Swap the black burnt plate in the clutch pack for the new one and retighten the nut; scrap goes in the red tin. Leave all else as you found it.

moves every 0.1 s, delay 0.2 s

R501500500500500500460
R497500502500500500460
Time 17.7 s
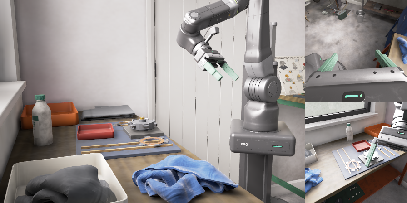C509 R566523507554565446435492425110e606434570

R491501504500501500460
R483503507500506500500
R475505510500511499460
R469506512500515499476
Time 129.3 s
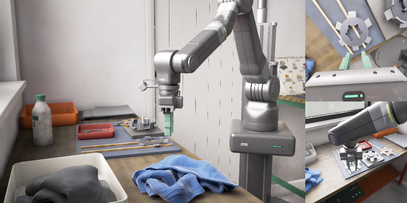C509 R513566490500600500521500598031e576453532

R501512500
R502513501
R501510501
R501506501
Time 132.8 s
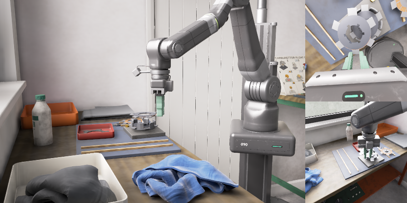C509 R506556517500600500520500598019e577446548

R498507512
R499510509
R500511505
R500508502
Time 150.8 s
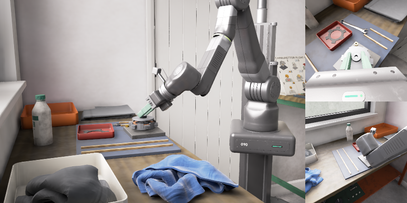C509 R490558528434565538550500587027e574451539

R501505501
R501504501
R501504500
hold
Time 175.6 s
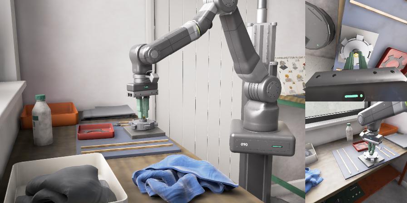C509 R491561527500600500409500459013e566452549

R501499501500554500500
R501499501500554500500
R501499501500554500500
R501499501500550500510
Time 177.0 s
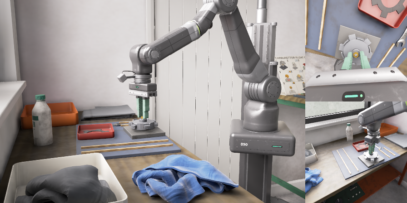C509 R491561527500600500432500574022e566452549

R501500500500446500500
R501499500500446500500
R501499501500446500500
R501499501500446500500
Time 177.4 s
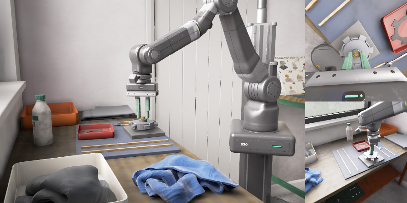C509 R491561527500600500400500504022e566452549

R501499500500446500500
R501499500500447500500
R501499500500447500500
R501499501500446500500
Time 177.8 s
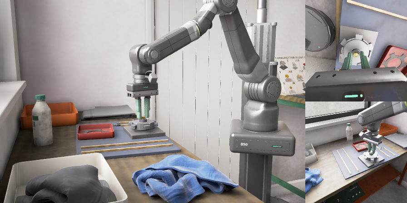C509 R491561527500600500428500430022e566452549

R501499501500446500500
R501499501500446500500
R501499500500446500500
R501499500500446500500
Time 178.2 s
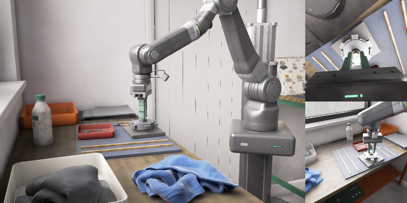C509 R491561527500600500500500400022e566452549

R501499500500446500500
R501499501500446500500
R501499501500447500500
R501499500500447500500
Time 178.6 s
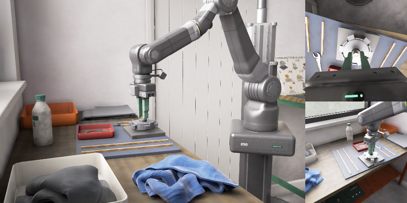C509 R491561527500600500573500431022e566452549

R501500500500446500500
R501500500500446500500
R501499501500446500500
R501499501500446500500
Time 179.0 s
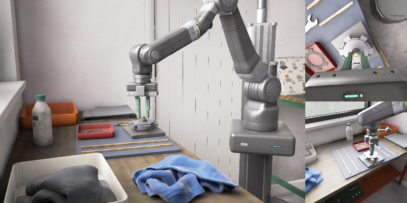C509 R491561527500600500600500504022e566452549

R501499501500446500500
R501499500500446500500
R501499500500450500500
R501499500500469500500
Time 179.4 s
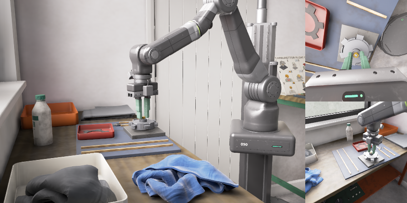C509 R491561527500600500566500575022e566452549

R501499500500489500500
hold
R501499501499500500478
hold
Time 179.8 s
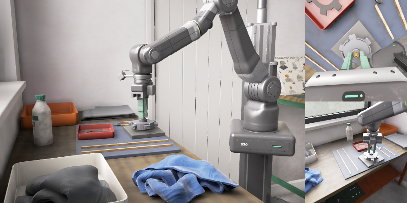C509 R491561527500600501533499594022e566452549

hold
hold
hold
hold
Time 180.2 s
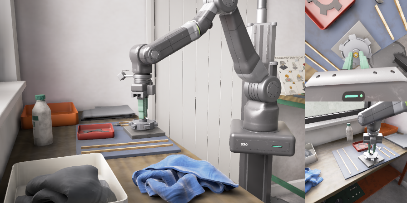C509 R491561527500600500533500594013e566452549

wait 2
R501499500501523500500
R501499500501545500500
R501500500500553500500
R501500500500553500500
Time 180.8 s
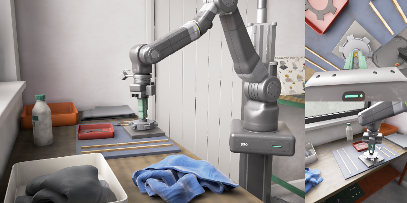C509 R491561527500600500562500579013e566452549

R501499500500554500500
R501499500500554500500
R501499500500554500500
R501499500500554500500
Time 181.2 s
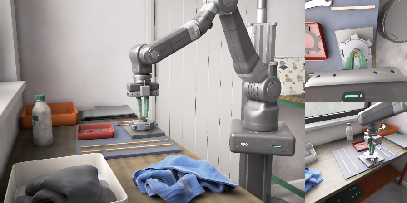C509 R491561527500600500599500510013e566452549

R501499500500554500500
R501499500500554500500
R501499500500554500500
R501499500500554500500
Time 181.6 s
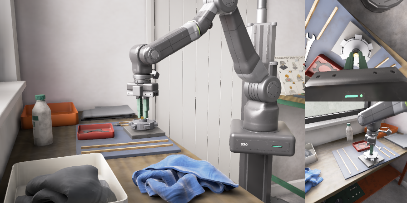C509 R491561527500600500576500435013e566452549

R501499500500554500500
R501499500500553500500
R501499500500553500500
R501499500500554500500
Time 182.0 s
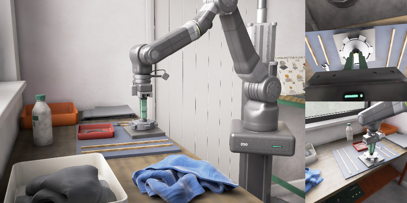C509 R491561527500600500506500400013e566452549

R501499500500554500500
R501499500500554500500
R501499500500554500500
R501499500500554500500
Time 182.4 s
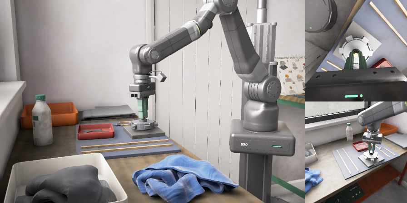C509 R491561527500600500432500427013e566452549

R501499500500554500500
R501499500500554500500
R501499500500554500500
R501499500500554500500
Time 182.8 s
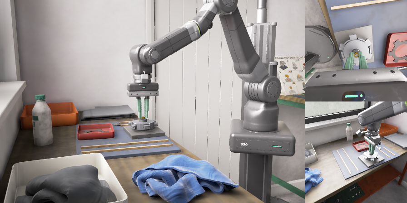C509 R491561527500600500400500498013e566452549

R501499500500554500500
R501499500500550500510
R501499500500531500509
R501499500500511500500
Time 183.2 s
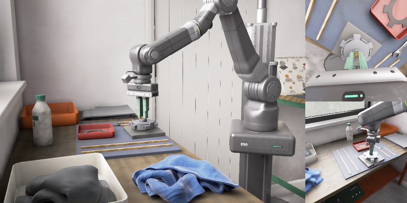C509 R491561527500600500428500570013e566452549

hold
hold
R501500501
hold
